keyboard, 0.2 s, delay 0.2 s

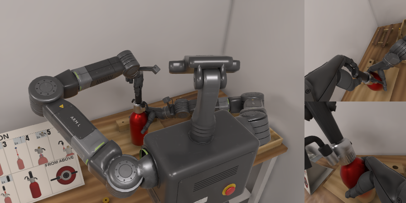R -59 881 964, -70 55 -46, -55 -1 83, 90, tips 14 -3 125, 21 107 122, 4 99 127, -13 100 123, -28 99 105. L -57 690 971, -2 100 2, -15 2 -99, 20, tips 19 -30 124, 24 -68 125, 4 -62 125, -10 -43 56, -22 -42 51. Base. Camera 1002, 1 61 79, 100 -1 0

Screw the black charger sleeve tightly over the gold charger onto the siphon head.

R> x5 thumb 0 -3 -1 index 0 3 0 middle 0 2 0 ring 0 2 0 little 0 2 -2 L> z6 thumb -1 3 0 index 0 -1 0 middle 0 -2 1
